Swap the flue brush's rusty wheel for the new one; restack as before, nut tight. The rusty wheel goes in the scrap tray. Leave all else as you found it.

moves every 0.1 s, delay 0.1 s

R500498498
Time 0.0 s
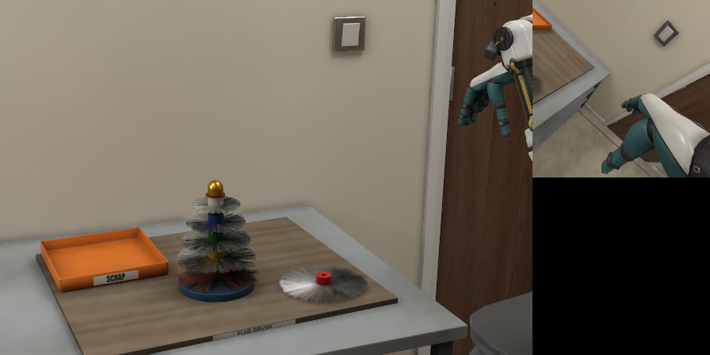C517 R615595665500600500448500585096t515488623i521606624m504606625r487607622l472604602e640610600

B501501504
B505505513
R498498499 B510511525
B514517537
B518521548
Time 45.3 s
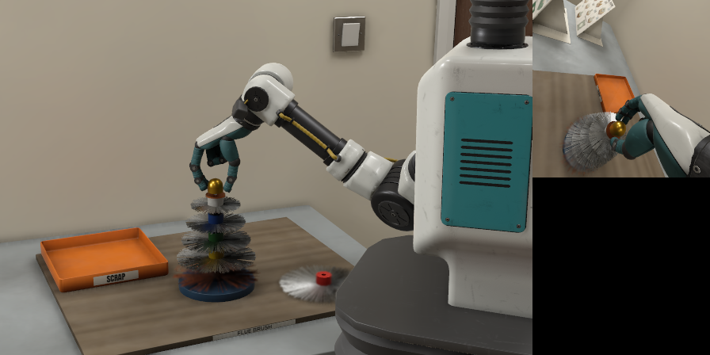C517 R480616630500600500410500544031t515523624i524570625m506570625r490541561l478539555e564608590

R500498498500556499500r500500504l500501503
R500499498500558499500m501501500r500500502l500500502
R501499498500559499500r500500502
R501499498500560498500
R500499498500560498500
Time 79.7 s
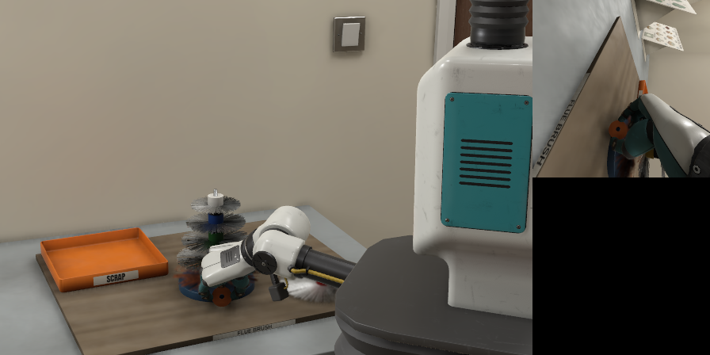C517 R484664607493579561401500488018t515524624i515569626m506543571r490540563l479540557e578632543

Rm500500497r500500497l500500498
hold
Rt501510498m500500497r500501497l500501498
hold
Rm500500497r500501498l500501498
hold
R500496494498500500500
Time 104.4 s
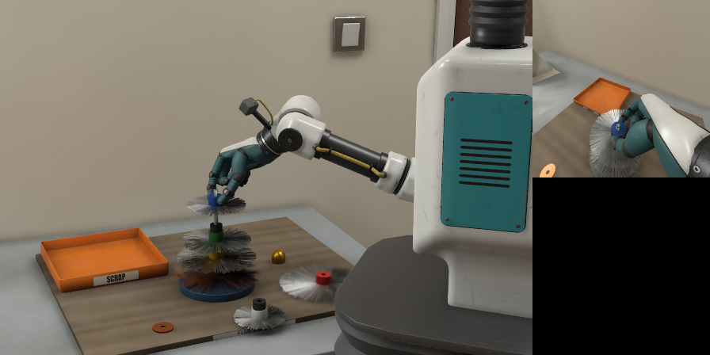C517 R481620630456585470444500583014t516526624i515566625m506544568r490541560l479541554e587606595

R504466510500501500500t500508499i501493499m500500498r500501498
R506485519t500508498i501492498m500500497r500501498l500501498
R509505529500502500500t500509498i501490498r500501498
R512521537500503500500i501490497m500501498r500501498l500501498
R514531542500503500500m500501498r500501498
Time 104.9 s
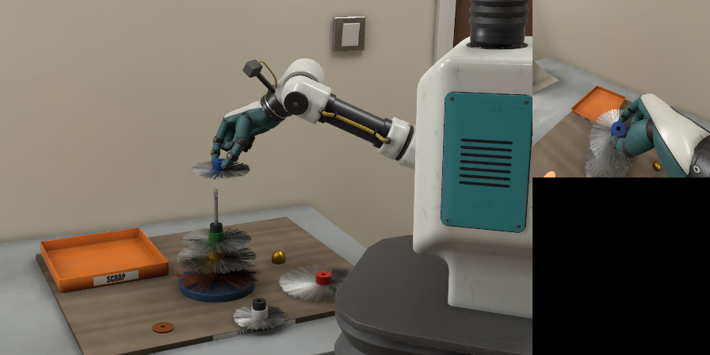C517 R483607638455585471446500584013t515527624i515566625m507544565r490542558l478541553e589596603

R514533543500503500500t501510498
R514534543500503500500
R514534542501504500500
R517534542501504500500
R520534540501504500500
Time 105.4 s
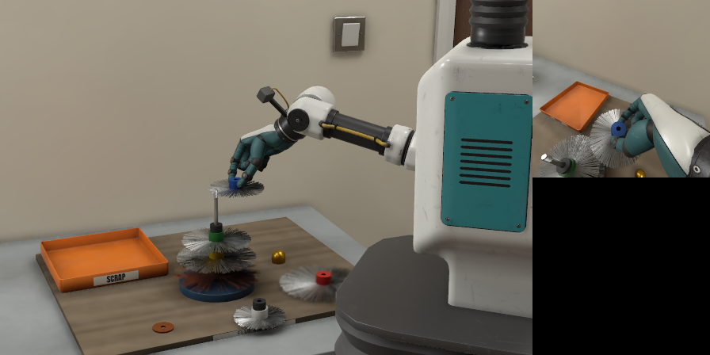C517 R490624660454585473450501587014t515527624i515565625m507545563r490543556l478542551e589596603

R525534537500504500500
R530534533501504500500
R535533528501503500500
R540533523501503500500
R542531519500503500500
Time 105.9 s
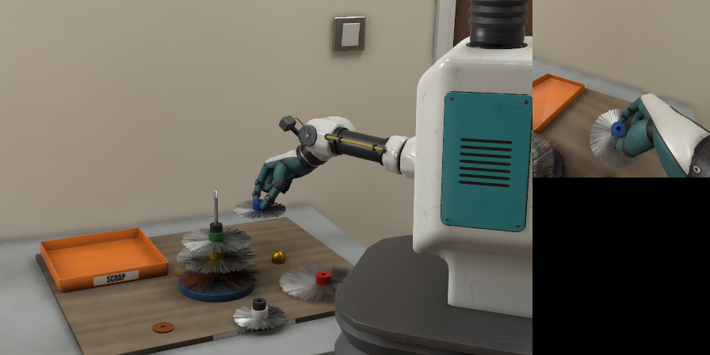C517 R503643679453585476455500589014t515527624i515565625m507545563r490543556l478542551e586596603

R542529517500503500500
R534526513501503500500
R522526507
R509523501
R502516498
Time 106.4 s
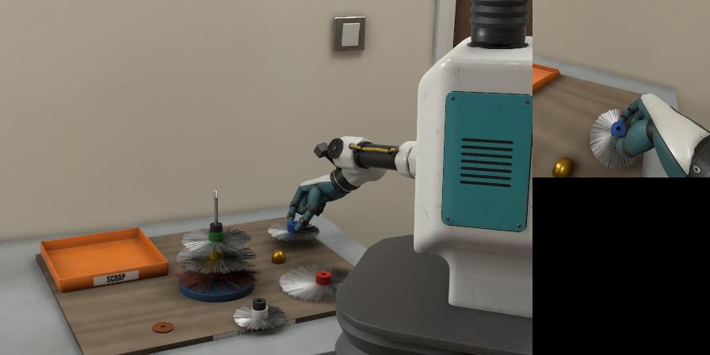C517 R521659687451585478459500591014t515527624i515565625m507545563r490543556l478542551e585595604

R500509497
Rt500507499i501494499
Rt499504499i501497499m500500501r500500501l501499501
Rt498505499i501496499m500499502r500499502
Rt498506499i501494499l501499501
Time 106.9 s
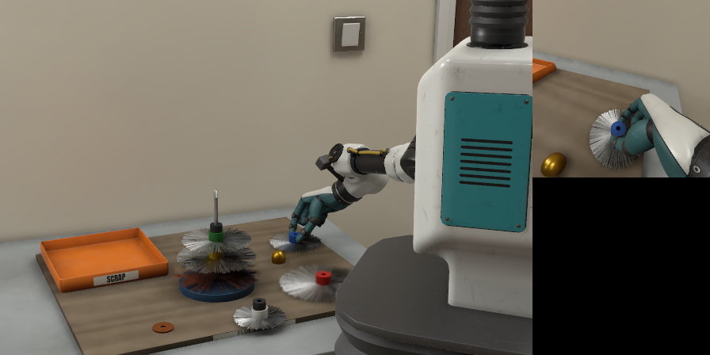C517 R521664687451585479459500591014t516527624i515566625m507545563r490543557l478541552e578594604

Rt499505499i501495499m500500501
Rt499502500i500498500m500501499r500501499
R500497497t500499500i500501500l500501499
Rt500497500i500503500
R500495497t500495500i500505500
R501485497t499493500i500508500m500499505r500499502l500499501
R500474495i500505500m500498507r500497504l500498505
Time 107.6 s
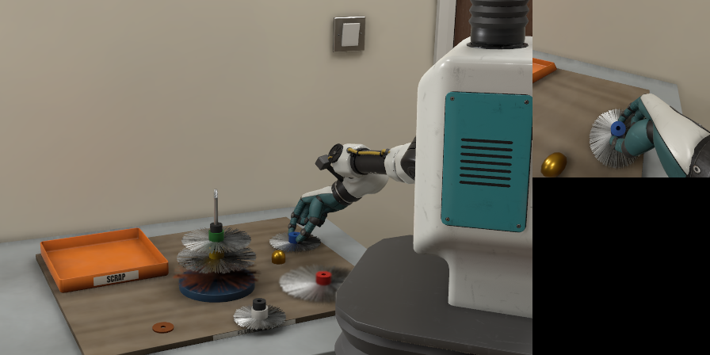C517 R521664687451585478459500591018t516524625i515569625m507545564r490543557l478542552e579594604

R495469487500499500500t499497500m500499507r500497504
R488471476500498500500m500500505r500498504
R481472465500497500500m500500503r500500502l500500502
R476473458500496500500t500501500m500500502r500500502
R473472454499495501500r500500502l500500502
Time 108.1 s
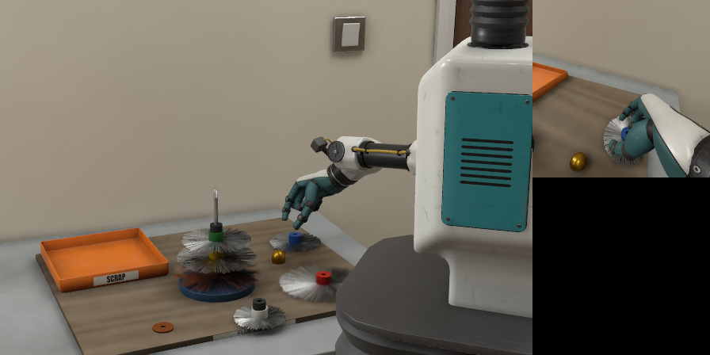C517 R517652680453585478457500590025t515519625i515574625m507543573r490540563l478540557e596594603

R473473454499495501500r500500502
R474473454499495500500l501500501
R474473454500496500500r500501502l501500501
R474473455500496500500
R473473455500495501500
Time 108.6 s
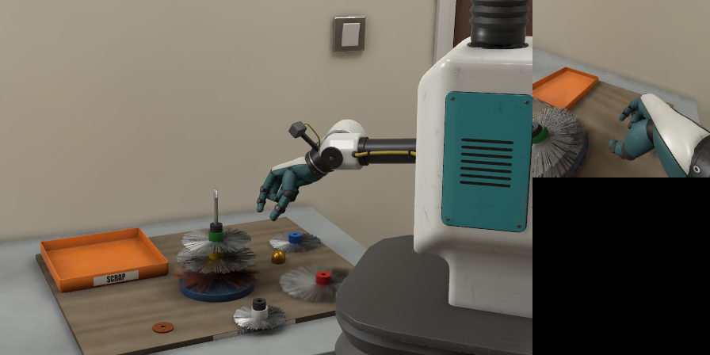C517 R504639657454585474450500587024t515519625i515574625m507543574r490540565l479539559e606589603

R471476455499495500500
R469481457499496500500
R467491463
R467500470
R473504478500499500500
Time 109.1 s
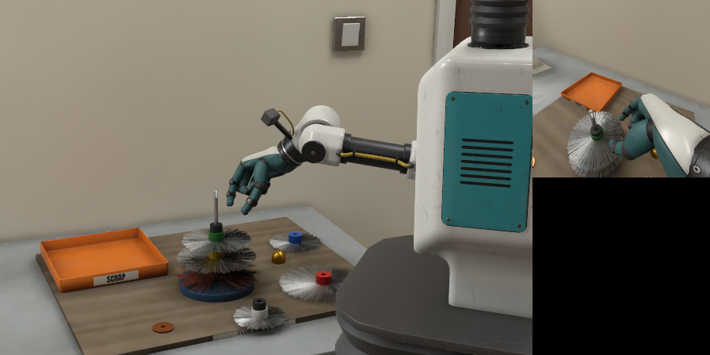C517 R489629636456585471445500583024t515519625i515574625m507543574r490540566l479539559e598600598

R481503485
R491501493
R497500497
hold
hold
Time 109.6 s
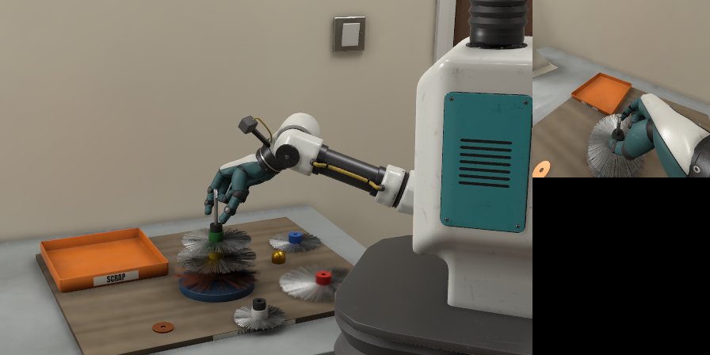C517 R481631630456585470444500583024t515519625i515574625m507543574r490540566l479539559e587611590

hold
R501505499t500506500i500495500
R501512499
R501515499t500505500i500495500
R500511499t500505500i500495500
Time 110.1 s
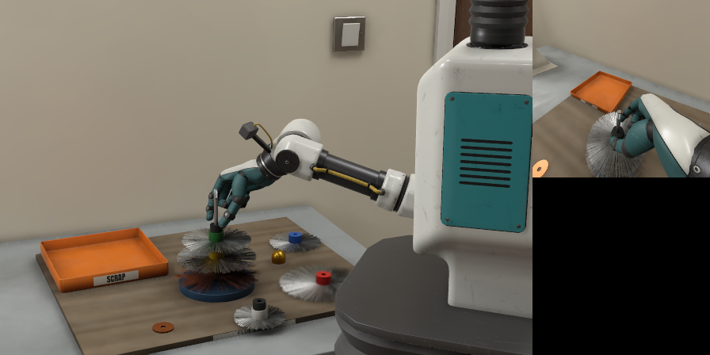C517 R481634630456585470444500583017t516525625i515570626m507543574r490540566l479539559e587612589

R500505499t500505500i500495500
Rt500505500i500495500
Rt499505500i500495500
Rt499500500
Rt500504498i500495498r500500499
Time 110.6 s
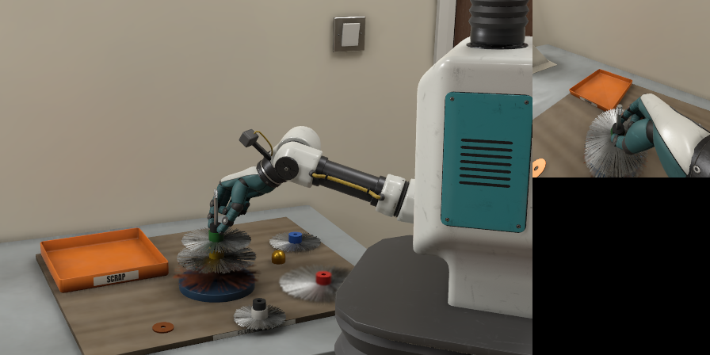C517 R481637630456585470444500583009t515530625i515565626m507543574r490540566l479539559e587613587

Rt501509497i501491497m500500497r500500497l500500497
Rt501511497
Rm500500497r500500497
Rt500509498m500500497r499500497l501501498
R500492499m500500497l501501498
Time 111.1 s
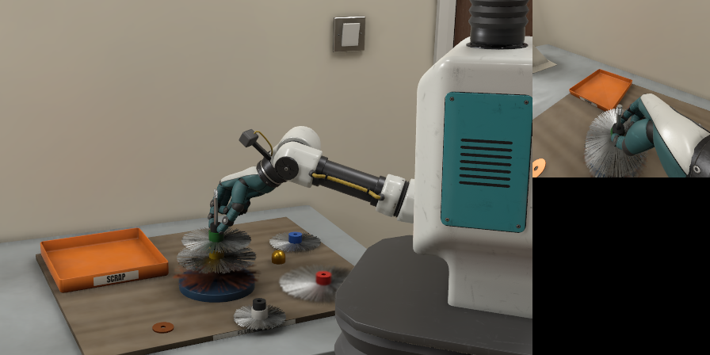C517 R481637630456585470444500583008t516530624i515563625m507544570r491540563l479540556e587613587

R500480499m500500497r500500497l500501498
R500465499
R500452499m500500497r500501497l500500498
R501449499
R501454500m500500497r500501498l500501498
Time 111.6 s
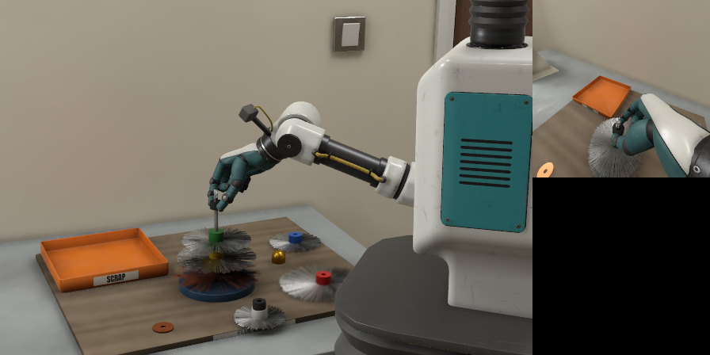C517 R481623630456585471444500583009t515530624i515563625m507544566r490541559l479541553e587609592

R502469504
R504484512500501500500m500501498r500501498l500501498
R507502522
R510516533500502500500
R513524540500503500500
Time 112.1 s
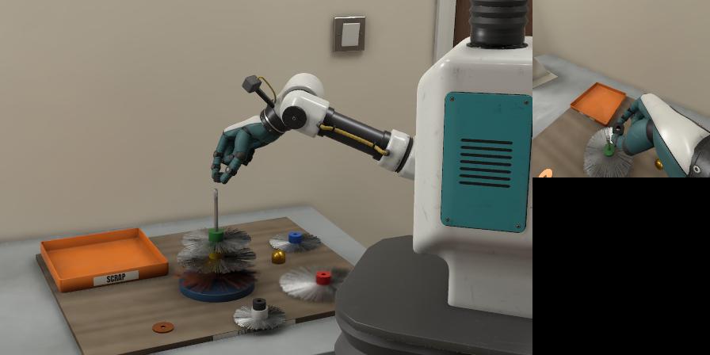C517 R483614637456585471445500584009t515530624i515563625m507545563r490542556l478542551e589600600

R515527545500504501500
R515527546500504501500
R515527546501504500500
R517527545501504500500
R520528544501504500500
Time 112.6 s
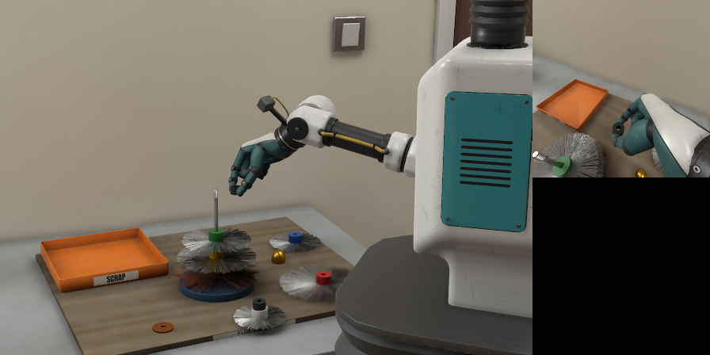C517 R490629660454585473450500587009t515530624i515563625m507545563r490542556l478542551e589597602

R525528541500504500500
R530528537500504500500
R536527532501504500500
R542526526501504500500
R544525521
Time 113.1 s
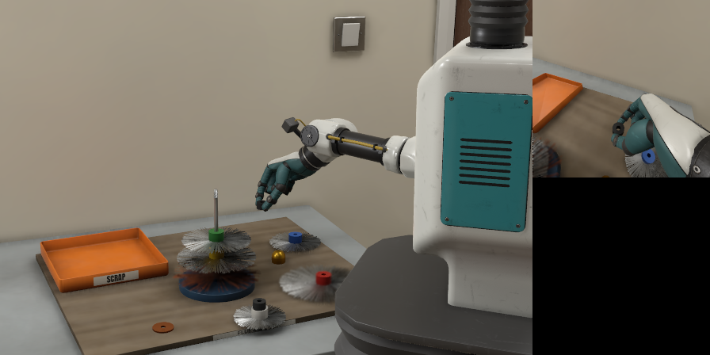C517 R505644680452584476456500590009t515530624i515563625m507545563r490542556l478542551e586596603

R543523518501503500500
R534522513
R522523507500502499500
R509520502
R502516498
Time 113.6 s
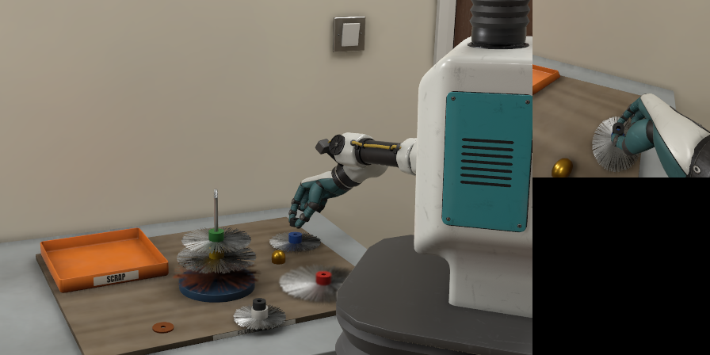C517 R521657688451585478459500591009t515530624i515563625m507545563r490542556l478542551e587594604

R500509497
hold
hold
R501498497
hold
hold
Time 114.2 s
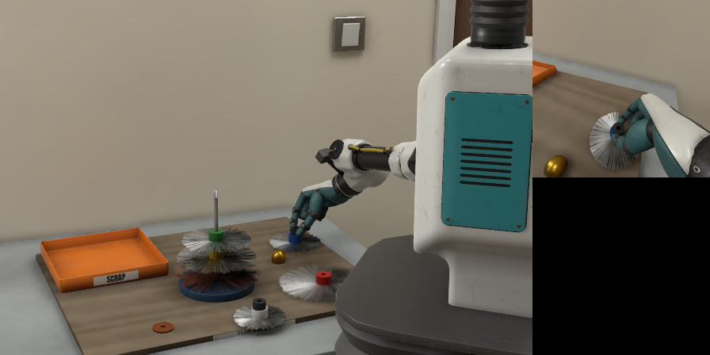C517 R522661688452585478459500591009t515530624i515563625m507545563r490542556l478542551e581594604

R500497497t501507498i501494498r500501500
Rt500502500i500498500
R500496497t500499500i500501500r500499500
R501494498t500497500i500503500r500499500
R500484498t500495500i500505500
R498474496t500488500i500512500m500499505r500499504l500498504
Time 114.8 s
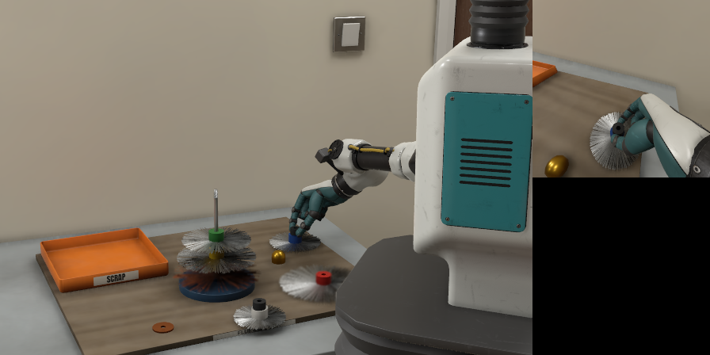C517 R521660688452585478459500591012t515528625i515565625m507545563r490542556l478542551e582594604

R490471489501499500500t500490500i500510500m500498507l500499503
R480475480500498500500i500506500m499498507r500499507l501498505
R468478472500497501500m499500506
R460479467500496501500r500499503l500500502
R456479463500495500500m500501503r500500502l500500502
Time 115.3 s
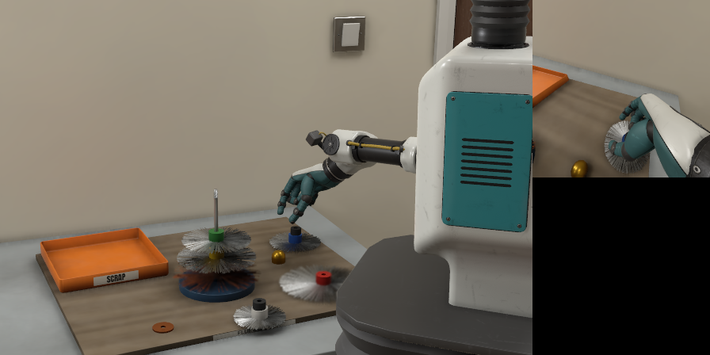C517 R514649682452585477457500590027t515517625i515576625m506542571r491540563l479539556e592594604

R457478462500495500500r500500502l500499502
R462477459500495500500l501499503
R468477454500495500500
R480479449500495500500
R489479446499495501500
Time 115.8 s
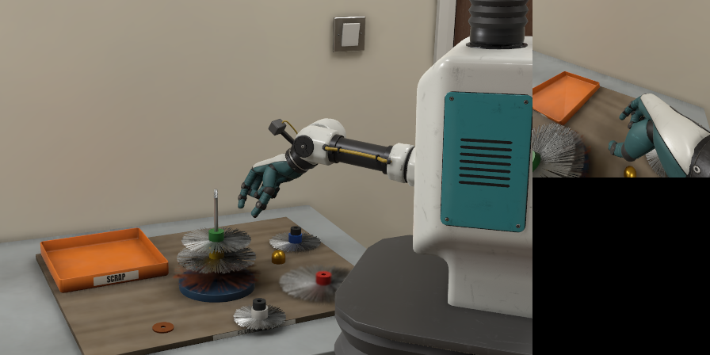C517 R494639662455585474450500587028t515517625i515576625m506543574r491540565l479539559e590600600

R495483446499496501500
R495487448500496500500
R486496455
R476502465r499500501
R474505476
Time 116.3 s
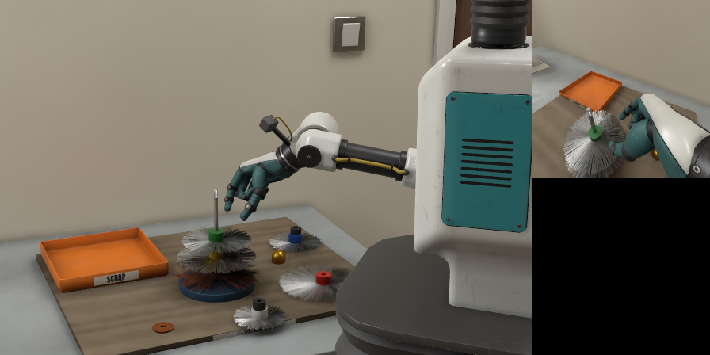C517 R489632637456585471445500583028t515517625i515576625m506543574r491540566l479539560e597603596

R480504485
R490502493
hold
hold
hold
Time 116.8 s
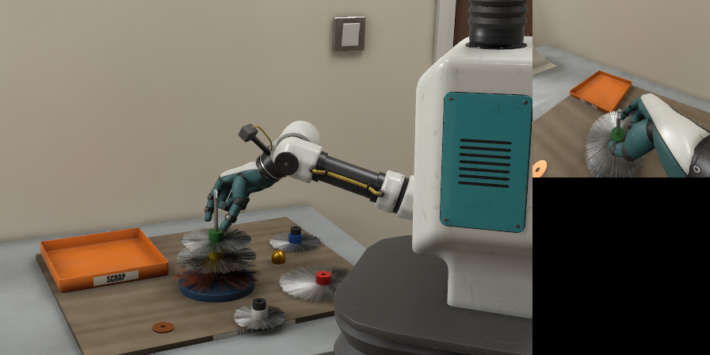C517 R481635630456585471444500583028t515517625i515576625m506543574r490540566l479539560e587612588

R500498498
R500502498t500505500i500495500
R500509499
R500513499t500505500i500495500
R501513499t500505500i500495500
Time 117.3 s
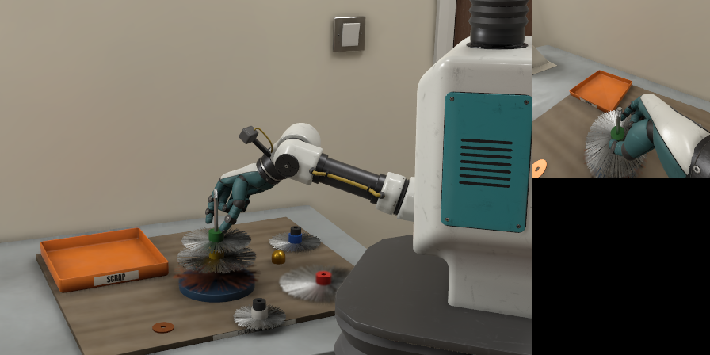C517 R481636630456585471444500583023t515520625i515573626m506543574r490540566l479539560e587613587

R501508499i500495500
R500503499t500504500i500494500
Rt500505500i500494500
Rt499505500i500494500
Rt499504499i500496499r500500499
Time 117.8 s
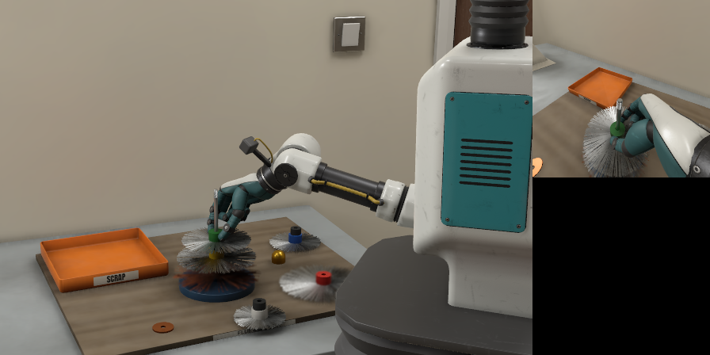C517 R481640630456585471444500583015t516525625i515567626m506543574r490540566l479539560e587615586

Rt500508497i501492497m500500497r500500497l500500498
Rt501510497i502490497l501500497
Rm500500497r500500497
Ri501491498m500500497r500500497l501501497
R500496499t500506499i500494499m500500497r500500497
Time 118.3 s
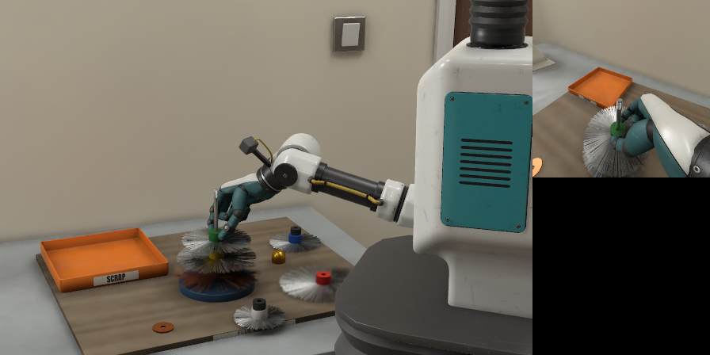C517 R481640630456585471444500583013t516526624i516565625m506544571r490540563l479539557e586615586

R500487499t500505499i500495499m500500497r500500497l500500498
R500474499m500500497r500501498l500501498
R500459499m500500499l500501499
R500449499t500506499
R501446498t501507499i501493498r500501500
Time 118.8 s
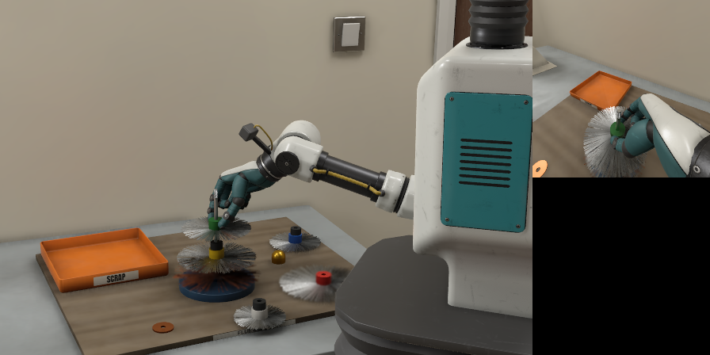C517 R481632630456585471444500583014t515526624i515565626m506544567r490541559l479540554e587611589

R500449498t501508499i501492498m500500499r500501499
R497458497t501509498i501491498m500501498l500501499
R492470494t500511498r500501498l500501498
R481485488t500511497i501490497m500501498
R470498482m500500498r500501498l500500498
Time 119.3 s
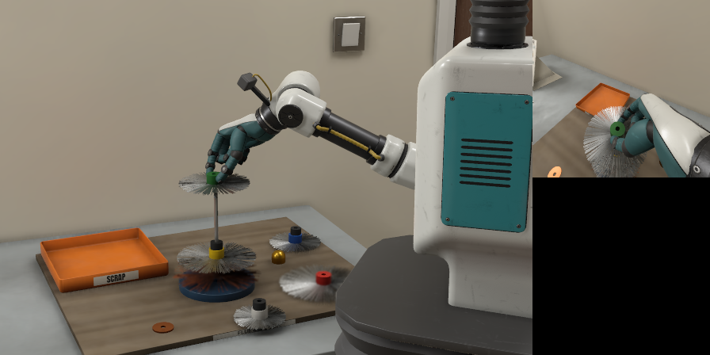C517 R480610630456585471444500583014t516526625i515565626m506545565r490542558l478541553e584604597

R461510477i502489497m500500498
R458518474500500500500
R458526474
R461531476
R465535478
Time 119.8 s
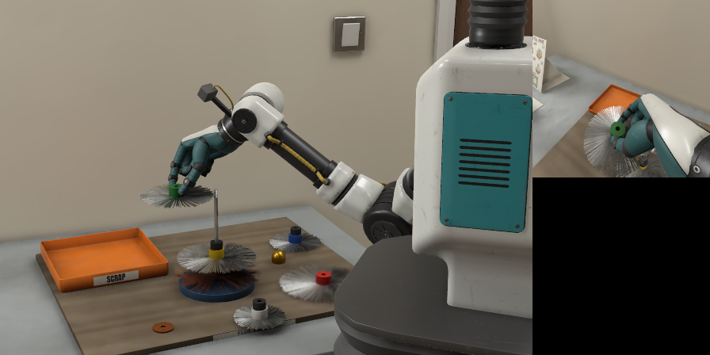C517 R461616619456585470444500583014t515526624i515565625m506545563r490543556l478541551e558615578

R467537479
R467538479
R467539479
R468539480
R470540482
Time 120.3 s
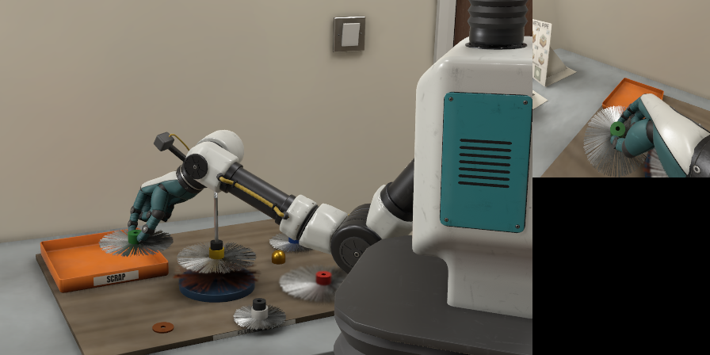C517 R444636609457585470444500583014t515526624i515565625m506545563r490543556l478541551e544618561

R476543485
R484543489
R492538494
R497528498
R500519499
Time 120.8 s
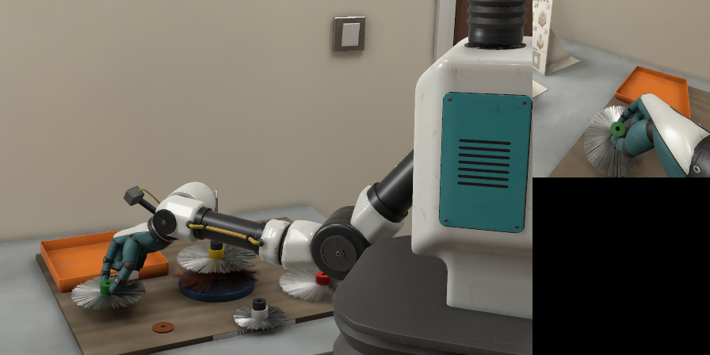C517 R433657602457585470444500583014t515526624i515565625m506545563r490543556l478541551e536616554

R501513499t501509498i501491498r499501499
R501506499t501506499i500494499r499500500
Rt501505499i500495499m500500502r500499502l501500502
Rm500499503r500499503
Rm500499503l501499502
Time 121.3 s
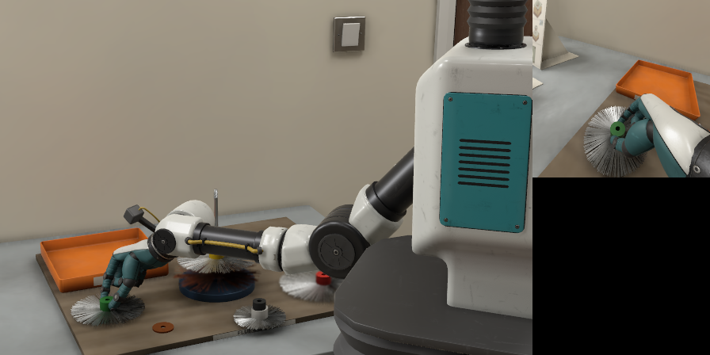C517 R432664602456585470444500583014t516526624i515565626m506545563r490542557l478541551e536615554

Rm500500503r500500502l500499502
Rt500503499i500497499m500500501r500499500l500500501
R501498499t499500500i500499500m500501498r500500499l500501499
R501497499t500498500i500502500m500500498
Rt500496500i500504500
R501490499t500492500i500510500m500500502r500500502l500499501
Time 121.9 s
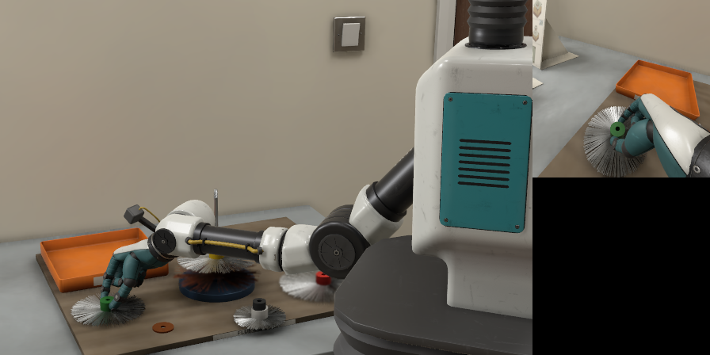C517 R432664602456585470444500583017t515524624i515567626m507544565r490542558l478541553e536615554

R501480499t500495500i500507500m500501504r500500503
R506468502t500498500m500500506r500500504l501498503
R514459507m500500506l501498503
R522454511m500499505r500500502l501499503
R527452514r500500502
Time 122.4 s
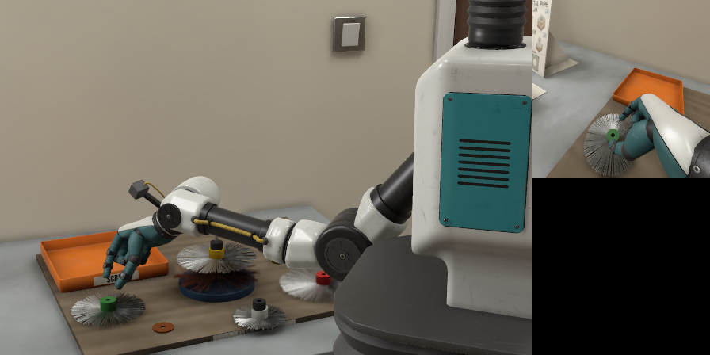C517 R436651604456585471444500583025t515519624i515575626m507544572r490542563l479539556e538617555

R530454516l500500502
R532456518r500500502
R535459519r500499501l500500502
R537462520r500499501
R540465521
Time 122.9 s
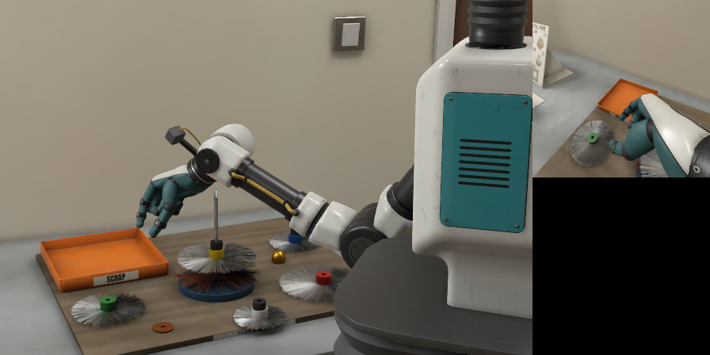C517 R452629614456585471444500583025t515519624i515575626m507543574r490541565l479539559e549619565

R542468523r500499501
R543471523
R543473523
R538477520
R531481516
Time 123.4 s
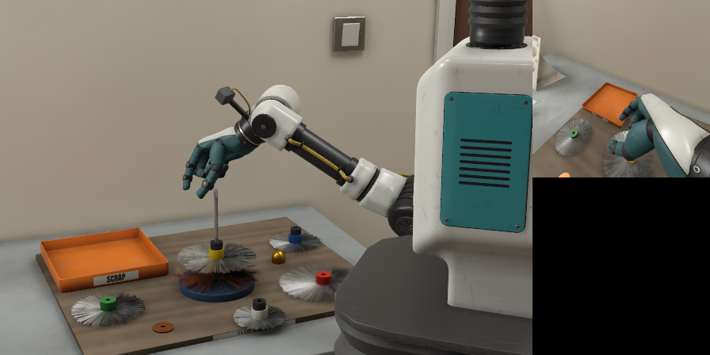C517 R473615626456585471444500583025t515519624i515575626m507543574r490540566l479539560e571613586

R522493511
R512508505
R505526502
R501541500
R500549499
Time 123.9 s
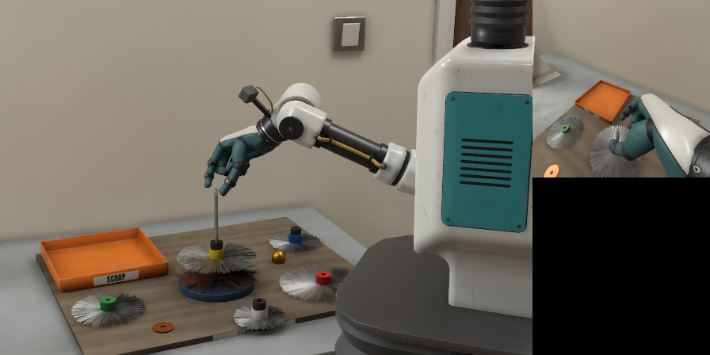C517 R481619630456585470444500583025t515519624i515575626m507543574r490540566l479539560e587605595

R500547499
R500538499
R501527499
R500515499
R500505499
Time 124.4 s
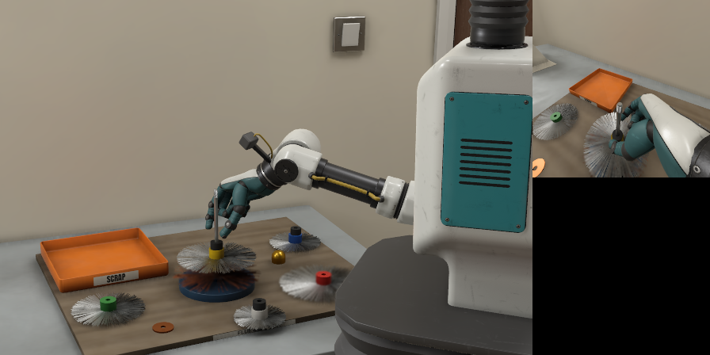C517 R481639630456585470444500583025t515519624i515575626m507543574r490540566l479539560e587614587

hold
hold
R500505499t499505500i500493500
R500512499
R500514499t500505500i500493500
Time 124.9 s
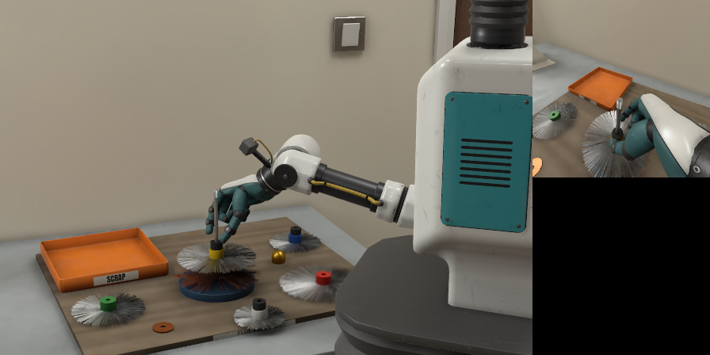C517 R481642630456585470444500583021t515522624i515571626m507543574r490540566l479539560e586615585

R500511498t500504500i500493500
Rt500504500i500493500
R501501499t500504500i501493500
Rt500505500i501493500
Rt500501500i500496499
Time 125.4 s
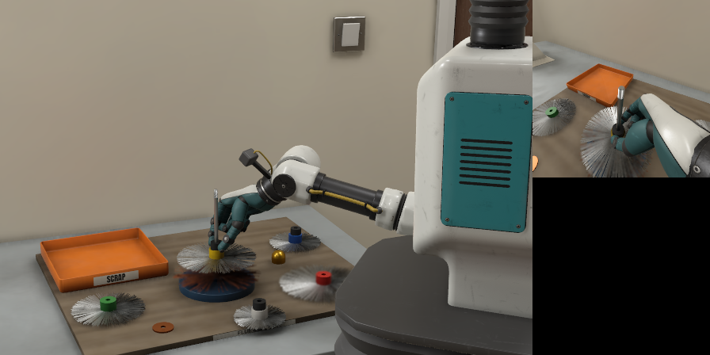C517 R481646630456585470444500583011t515527625i515562626m507543574r490540566l479539560e586616583

Rt500505499i501493498r500500499
Rt501509497i502489496m500500497r500500497l501500497
hold
Rm500500497r500500497
Rm500500497r500500497l501501497
R500492498m500500497r500500497
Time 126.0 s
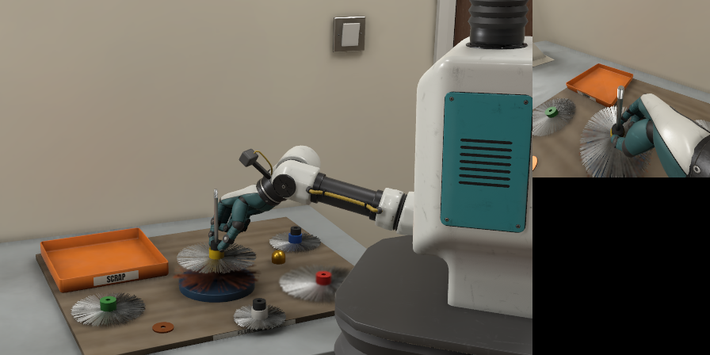C517 R481646630456585470444500583009t515528624i516561626m507544571r490540563l479539557e586616583

R500481498
R500466499m500500497r500500497l500500498
R501453499
R501446499m500500497r500501497l500500498
R500444498
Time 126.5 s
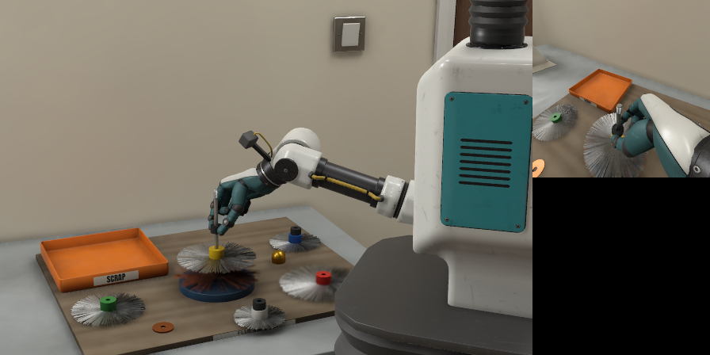C517 R481635630456585471444500583009t515528624i516561626m507544566r490540559l479540553e587613588

R500449498m500501497l500501499
R499457498
R495471496r499501499
R488486491
R478502486r500501499l500501499
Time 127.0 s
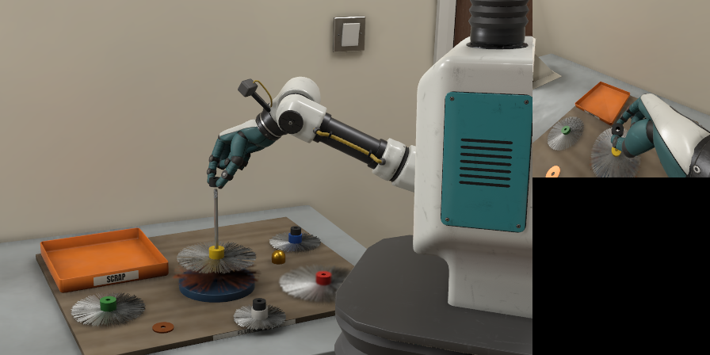C517 R480613630456585471444500583010t515528624i516561626m507545563r490541557l479541552e585604596

R467513480
R459520476
R456522474r499502499
R457524474
R459526474
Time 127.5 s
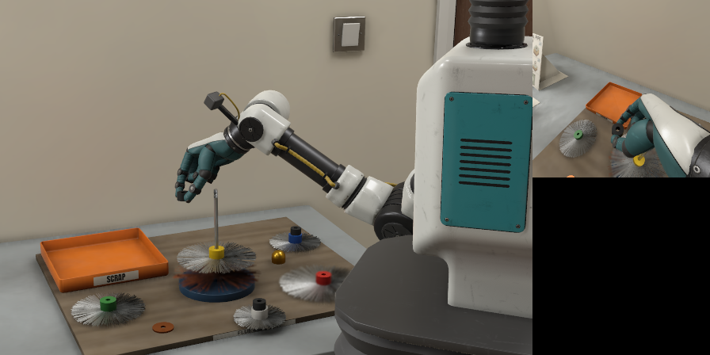C517 R464619621456585470444500583010t515528624i516561626m507545563r490542556l478541551e562616579

R462530475
R464532477
R466536479
R469539481
R471541482
